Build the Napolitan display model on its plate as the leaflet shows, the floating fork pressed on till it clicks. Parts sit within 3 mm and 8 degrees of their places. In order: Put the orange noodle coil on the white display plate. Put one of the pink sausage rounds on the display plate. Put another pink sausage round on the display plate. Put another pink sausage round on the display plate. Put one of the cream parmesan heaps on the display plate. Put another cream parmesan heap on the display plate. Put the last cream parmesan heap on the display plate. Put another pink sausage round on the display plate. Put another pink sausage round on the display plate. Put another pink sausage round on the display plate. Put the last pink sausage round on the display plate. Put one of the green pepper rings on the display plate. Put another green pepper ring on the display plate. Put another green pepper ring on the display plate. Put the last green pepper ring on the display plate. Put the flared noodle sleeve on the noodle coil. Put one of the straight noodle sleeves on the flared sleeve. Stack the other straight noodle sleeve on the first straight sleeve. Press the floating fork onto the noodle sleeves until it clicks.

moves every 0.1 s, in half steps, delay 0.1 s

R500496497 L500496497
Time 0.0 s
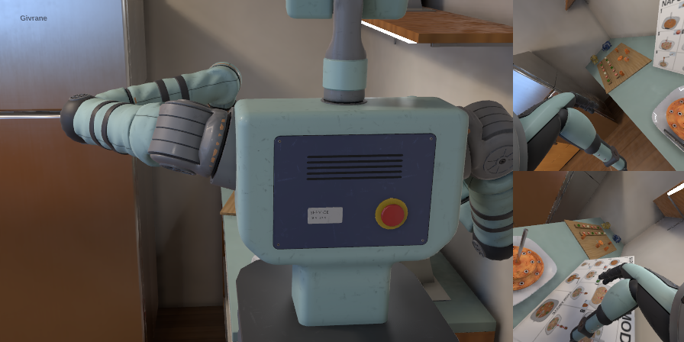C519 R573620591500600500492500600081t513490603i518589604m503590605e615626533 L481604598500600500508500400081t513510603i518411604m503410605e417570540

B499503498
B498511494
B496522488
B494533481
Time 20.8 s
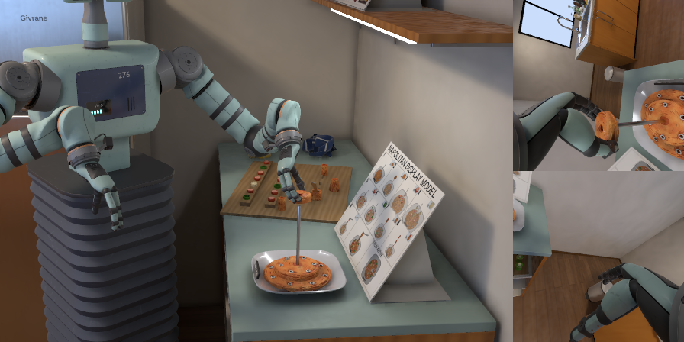C519 R421624549500600500564500423081t513490603i518589604m503590605e336602550 L522630600544588484534500594047t513491604i517431605m503431605e499623690

hold
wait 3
L497502500
L496508499
L496510499
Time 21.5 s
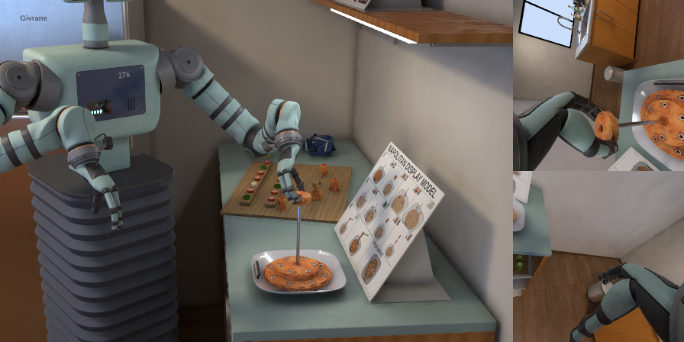C519 R421624549500600500564500423081t513490603i518589604m503590605e336602550 L522631599544588484534500594047t513491604i517431605m503431605e498624690

L497510500
L499510501
L499508501
hold
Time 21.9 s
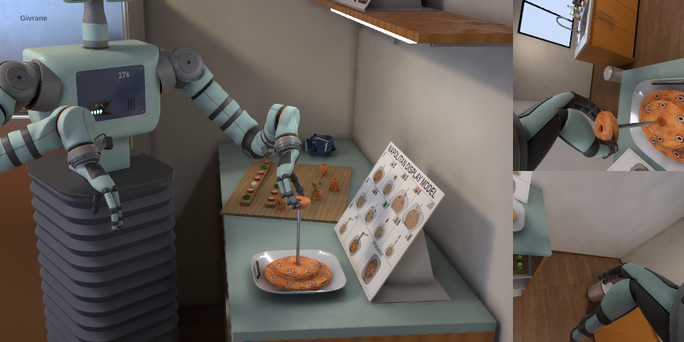C519 R421624549500600500564500423081t513490603i518589604m503590605e336602550 L522634599544588484534500594047t513491604i517431605m503431605e497625691

hold
hold
L499518501
L499542501
L497560503
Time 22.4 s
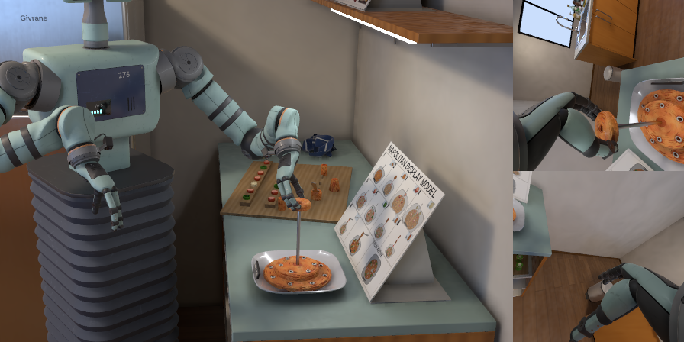C519 R421624549500600500564500423081t513490603i518589604m503590605e336602550 L522636599544588484534500594047t513491604i517431605m503431605e496626691

L497572503e468528508
L499576501e465528506
L499576501
L499574501
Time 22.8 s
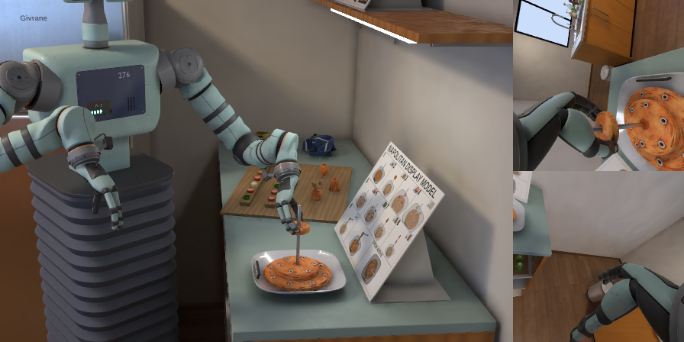C519 R421624549500600500564500423081t513490603i518589604m503590605e336602550 L522654599544589484534500594047t513491604i517432605m503431605e488632693

L497568503
L497552503
L499538501
L499524501
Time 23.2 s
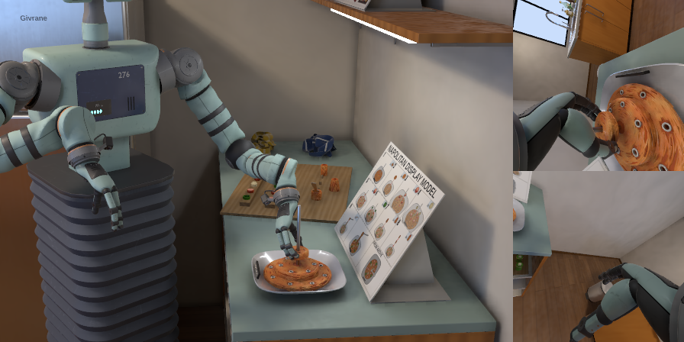C519 R421624549500600500564500423081t513490603i518589604m503590605e336602550 L522667599544588484534500594047t513491604i517432605m503431605e485635694

L499514501
L499506501
hold
hold
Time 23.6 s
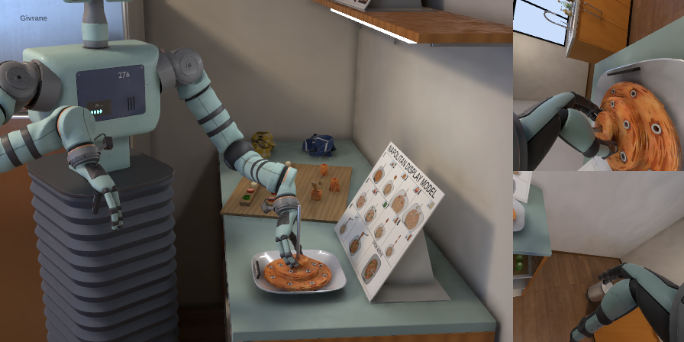C519 R421624549500600500564500423081t513490603i518589604m503590605e336602550 L522671599544588484534500594047t513491604i517432605m503431605e484635694

Lt500489500i500507500m501504500
Lt500496500i500502500m500501500
Lt500501500i500499500m500499500
Lt500501500i500499500m500499500
Lt500502500i500498500m500498500
Lt500502500i500498500m500497500
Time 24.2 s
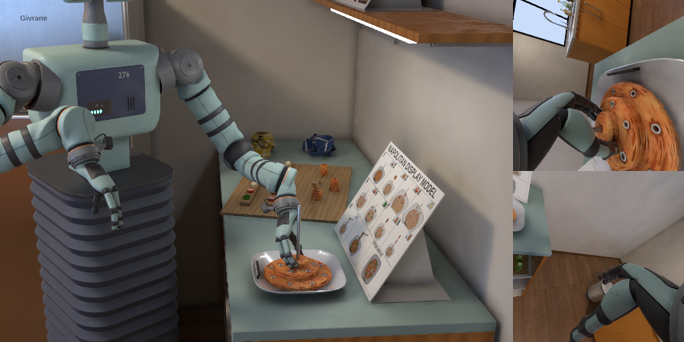C519 R421624549500600500564500423081t513490603i518589604m503590605e336602550 L522671599544588484534500594051t513493604i517430605m503430605e484635694

Lt500505500i500494500m500494500
Lt500505500i500494500m500494500
hold
hold
